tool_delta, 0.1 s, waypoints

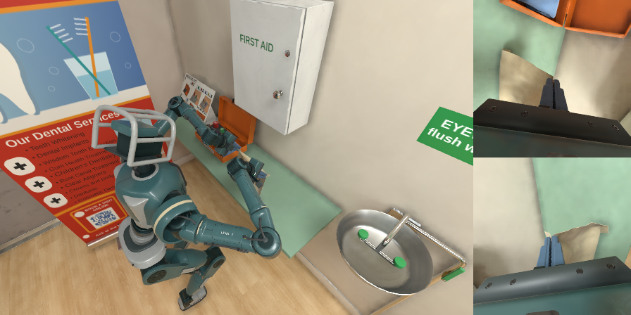R 95 755 672, 57 71 41, -49 69 -53, 2. L -24 737 848, 56 71 42, 57 -70 42, 2. Base. Camera 935, -3 69 73, 100 4 0

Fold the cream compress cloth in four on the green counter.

R501497525501500500498 L499503527499499500498 B500500500
